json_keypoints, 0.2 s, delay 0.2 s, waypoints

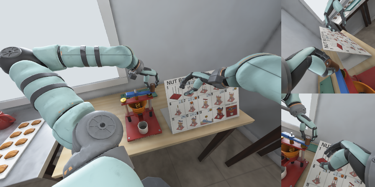R 427 242 1109, -32 39 -86, 54 82 17, 26, tips 13 20 105, 20 59 105, 6 59 105. L 365 379 1087, 6 -3 -100, -97 24 -6, 17, tips 13 -23 104, 18 -54 106, 4 -52 105. Base. Head 55 35. Camera 117 75 1367, 39 67 -63, 81 -57 -11
{"right": {"points": [465.8, 194.6, 1211.9, 414.4, 222.7, 1104.6, 439.3, 260.9, 1112.7], "thumb": [13.0, 19.7, 104.6], "index": [20.4, 58.7, 105.3], "middle": [5.8, 58.6, 105.2]}, "left": {"points": [358.2, 383.1, 1207.0, 347.0, 383.5, 1086.1, 383.2, 374.6, 1088.4], "thumb": [12.9, -23.5, 104.3], "index": [18.0, -54.5, 105.7], "middle": [3.9, -52.3, 105.0]}, "base": [0.0, 0.0, 0.000], "head": [0.961, 0.605]}

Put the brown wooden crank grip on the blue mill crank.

{"right": {"points": [466.0, 194.7, 1211.3, 414.6, 222.9, 1104.0, 439.5, 261.0, 1112.1], "thumb": [13.0, 19.8, 104.6], "middle": [5.8, 58.0, 105.2]}, "left": {"points": [357.3, 385.0, 1207.9, 345.1, 383.7, 1086.9, 383.4, 374.3, 1089.6], "thumb": [13.1, -22.4, 104.3], "index": [17.9, -55.5, 105.7], "middle": [3.9, -54.2, 105.0]}, "head": [0.949, 0.602]}
